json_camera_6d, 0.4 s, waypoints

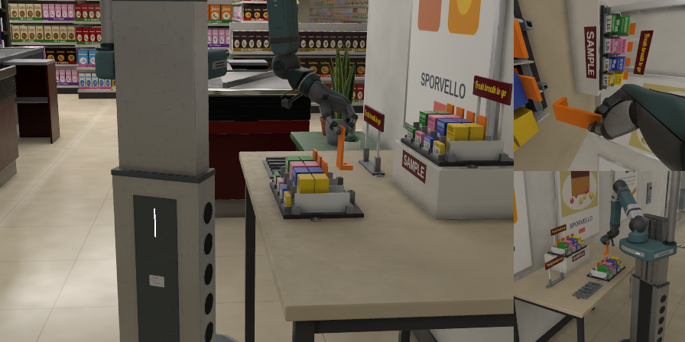R 214 -104 1652, 14 83 -54, 98 -2 22, 2, tips 16 38 124, 21 56 125, 4 55 125. Base. Camera 1348, 1 -97 -24
{"arm": {"position": [0.214, -0.104, 1.652], "rotation": [-0.171, 0.561, 0.810, 0.975, -0.020, 0.220], "gripper": 0.002, "thumb": [0.016, 0.038, 0.124], "index": [0.021, 0.056, 0.125], "middle": [0.004, 0.055, 0.125]}, "base": [0.000, 0.000, 0.000]}

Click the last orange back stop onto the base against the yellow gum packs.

{"arm": {"position": [0.197, -0.061, 1.657], "rotation": [-0.169, 0.562, 0.810, 0.977, -0.010, 0.211], "gripper": 0.001, "thumb": [0.016, 0.044, 0.123], "index": [0.021, 0.053, 0.124], "middle": [0.004, 0.054, 0.125]}, "base": [0.000, 0.000, 0.001]}
